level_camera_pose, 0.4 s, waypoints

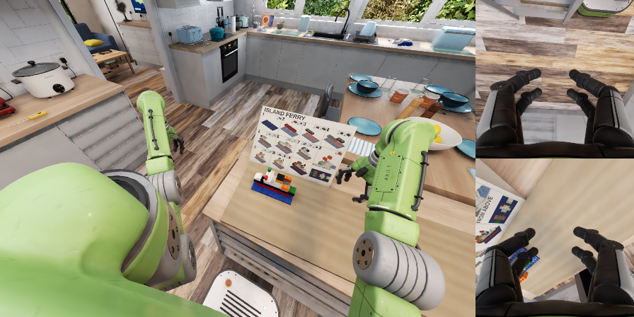R 419 512 306, -1 100 0, 34 0 -94, 59, tips 18 -38 147, 18 38 147, -18 37 146, -18 -38 147. L -295 534 495, 0 100 0, -42 0 -91, 43, tips 18 30 146, 18 -29 146, -18 -30 146, -18 30 147. Base. Camera 680, 0 75 66, 100 0 0
R605628326499600500534500406059t500500500i500500500m500500500r500500500 L426633374500600500458500409043t500500500i500500500m500500500r500500500 B500500500

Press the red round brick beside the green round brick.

R607628326500600500534500406060i500501500 L426633374500600500458500409044m500501500r500501500
